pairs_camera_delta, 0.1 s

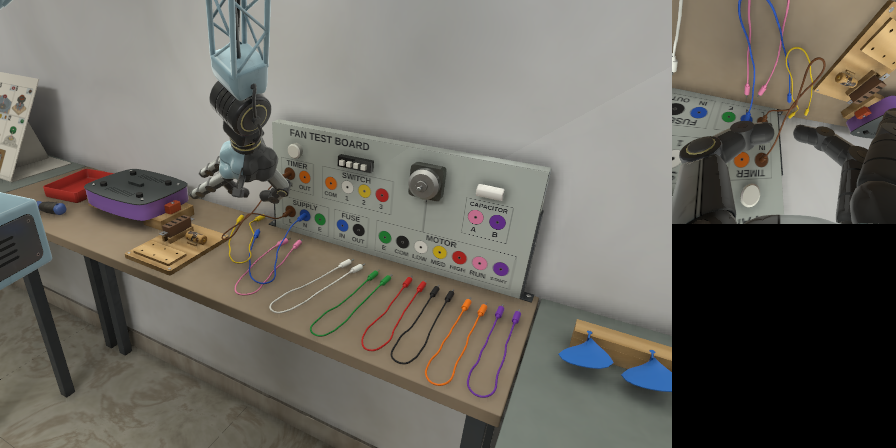R -182 -62 1075, -5 53 85, -98 -18 5, 23, tips 0 -24 158, 30 125 157, 0 22 160, -30 125 157. Camera 601, 2 -89 -45

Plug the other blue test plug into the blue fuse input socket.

position x=+0 y=+18 z=-12 rotation rx=-4.8 ry=-7.7 rz=-3.9 thumb thumb_x=+0 thumb_y=+0 thumb_z=-1 index index_x=+0 index_y=-1 index_z=+0 middle middle_x=+0 middle_y=+1 middle_z=+0 ring ring_x=+0 ring_y=-1 ring_z=+0
